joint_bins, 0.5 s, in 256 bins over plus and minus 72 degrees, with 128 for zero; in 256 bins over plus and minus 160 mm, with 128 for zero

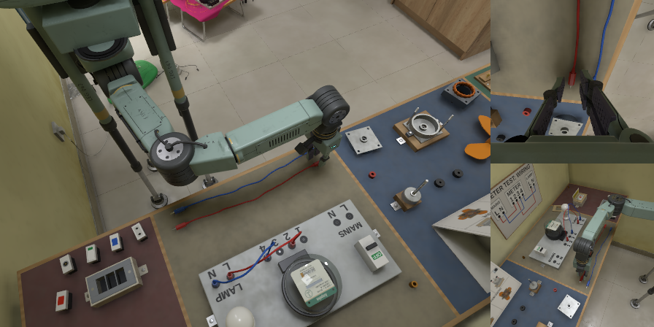R joints -10 93 -85 85 -86 91 170, 571 478 50, -2 8 -100, -97 -26 0, 27. Torso joints 619. Base. Camera 958 147 836, -49 13 -86, 33 94 -4

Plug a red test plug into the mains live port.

129 124 124 130 125 124 128 57 128 128 128 128
